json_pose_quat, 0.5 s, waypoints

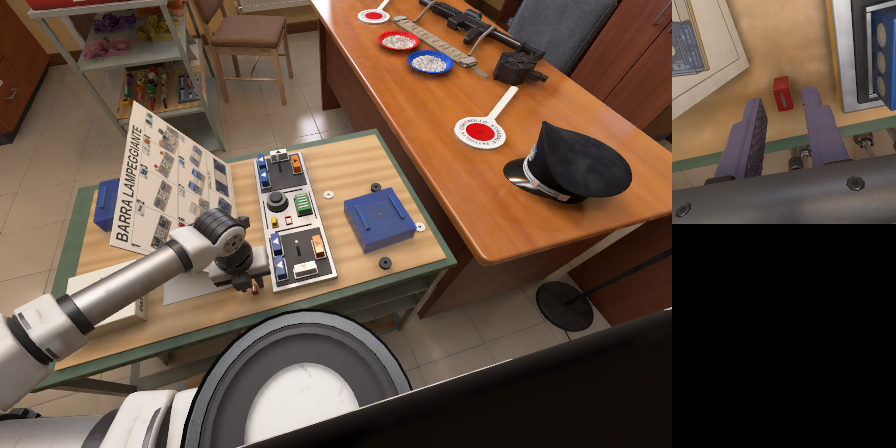R 538 103 49, 0 0 -100, 0 -100 0, 28. Base. Camera 239 -18 675, 54 -15 -83, -26 -97 0
{"arm": {"position": [0.538, 0.103, 0.049], "rotation": [0.002, -1.000, 0.001, 0.000], "gripper": 0.028}, "base": [0.000, 0.000, 0.000]}

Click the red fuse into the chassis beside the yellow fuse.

{"arm": {"position": [0.538, 0.103, 0.031], "rotation": [0.002, -1.000, 0.003, 0.000], "gripper": 0.000}}
